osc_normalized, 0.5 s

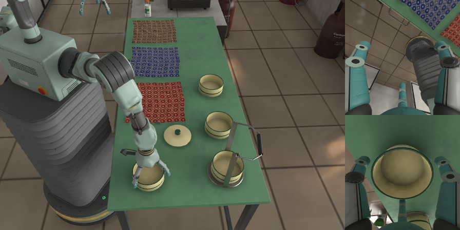R -91 -558 857, 0 0 -100, 98 -20 0, 142, tips 0 -82 146, 71 41 146, -71 41 147. L 507 90 1141, 0 0 -100, 0 -100 0, 142, tips 0 82 147, 71 -41 147, -71 -41 147. Base. Camera -576 -898 1847, 61 29 -74, 44 -90 1

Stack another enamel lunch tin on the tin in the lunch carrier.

[0.000, 0.000, 0.000, 0.000, 0.000, 0.000, -0.59, 0.000, 0.105, 0.018, -0.153, -0.093, 0.017, 0.147, -0.084, 0.012, 0.000, 0.000, 0.000, 0.000, 0.000, 0.000, -1.00, 0.000, 0.000, 0.000, 0.000, 0.000, 0.000, 0.000, 0.000, 0.000, 0.000, 0.000, 0.000]
